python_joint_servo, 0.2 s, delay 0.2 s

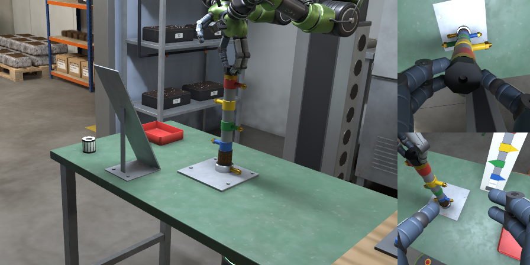R joints 12 -23 132 60 -95 47, 427 -133 385, 69 32 -64, 42 -91 0, 57, tips 0 -38 145, 12 37 146, -12 37 146. L joints -14 17 93 42 -106 103, 530 34 327, 0 0 -100, -26 -96 0, 31, tips 0 24 144, 12 -24 146, -12 -24 146. Torso joints 793. Base. Camera 1544 849 563, -70 -64 -32, -69 73 5
right.servo_j([0.215, -0.401, 2.299, 1.055, -1.655, 0.821])
right.gripper.move(0.057)
right.move_thumb(0.000, -0.038, 0.145)
right.move_index(0.012, 0.037, 0.146)
right.move_middle(-0.012, 0.037, 0.146)
left.servo_j([-0.248, 0.303, 1.622, 0.732, -1.853, 1.791])
left.gripper.move(0.031)
left.move_thumb(0.000, 0.024, 0.144)
left.move_index(0.012, -0.024, 0.146)
left.move_middle(-0.012, -0.024, 0.146)
torso.move(0.793)
base.move(0.000, 0.000, 0.000)

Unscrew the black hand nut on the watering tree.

right.gripper.move(0.058)
left.servo_j([-0.283, 0.184, 1.786, 0.508, -1.479, 2.365])
left.gripper.move(0.017)
left.move_thumb(0.000, 0.001, 0.135)
left.move_index(0.012, -0.007, 0.141)
left.move_middle(-0.012, -0.006, 0.140)
